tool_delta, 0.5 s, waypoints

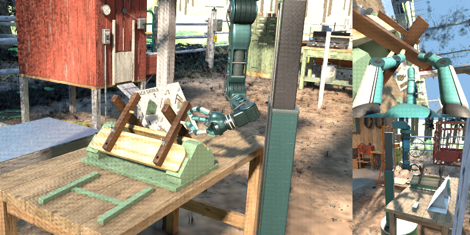R 78 414 1631, -84 0 54, 35 -77 54, 32, tips 0 -24 152, 21 12 152, -21 12 152. Base. Camera 641, 1 25 97, 100 -4 0

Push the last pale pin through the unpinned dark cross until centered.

R501500504500500500501t500500500i500500499m500500500 B500500500
